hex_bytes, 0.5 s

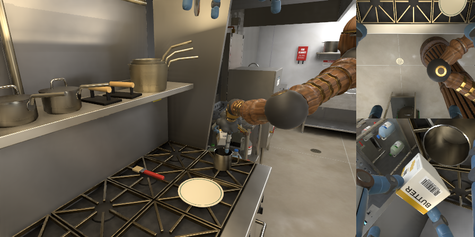R 274 454 1162, 1 70 71, -100 0 1, 58, tips 0 -40 178, 123 0 175, 1 38 179, -116 0 177. L 128 -102 539, 0 100 0, -23 0 97, 195, tips 0 110 179, 110 0 179, 0 -110 179, -110 0 179. Camera 1629, 0 31 95, 100 0 0

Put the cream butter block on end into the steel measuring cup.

79C7EC820803B3C824C75800800800800800800800800800800800800800800800800800800000800800800800800800800800800800800800
